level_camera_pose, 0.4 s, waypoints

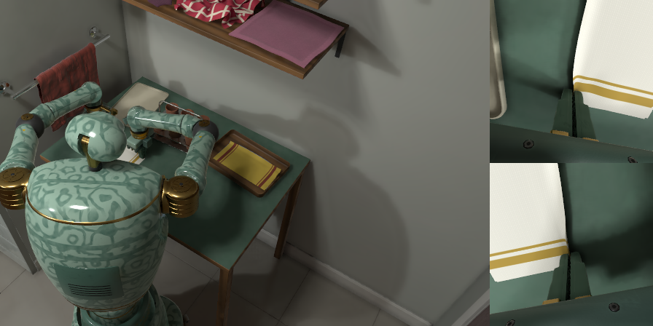R -301 1440 1285, 0 100 0, 51 0 86, 2. L -500 1440 1408, -1 100 -1, -52 -1 -85, 2. Base. Camera 1455, 6 75 66, 100 -8 0
R425860571500600500551500586002 L375860602499600499448499415002 B500500500

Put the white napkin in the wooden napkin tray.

R424846568500600500552500585000 L374846599499600500447500415000
